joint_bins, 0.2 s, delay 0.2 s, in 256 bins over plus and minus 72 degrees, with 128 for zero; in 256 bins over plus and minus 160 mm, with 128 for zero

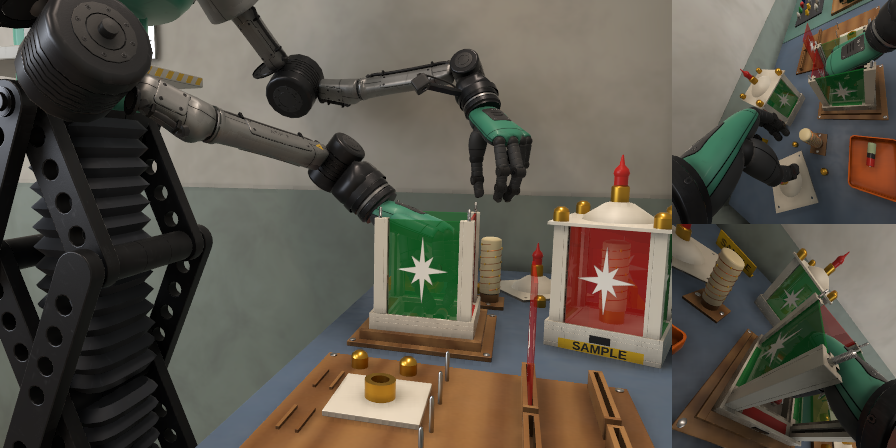R joints 25 -1 -70 66 -26 -66 77, 435 79 845, 19 -11 -98, 98 1 19, 0, tips 15 37 125, 16 60 126, 7 43 73, -10 40 65, -21 39 59. L joints 18 37 -13 85 65 -71 -48, 488 282 972, -2 2 -100, -61 79 3, 46, tips 15 -16 125, 24 -77 125, 6 -77 125, -10 -40 67, -21 -39 60. Torso joints 451. Base. Camera 523 -604 1028, -31 94 -13, 95 31 0

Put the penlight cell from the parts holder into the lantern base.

128 128 128 128 128 128 128 0 128 129 128 129 126 128 128 128 128 128 128 128 128 128 128 128 128 128 128 128 128 128 122 128 128 128 128 128 128 128 128 128 128 128 128 128 128 128 128 128 128 128
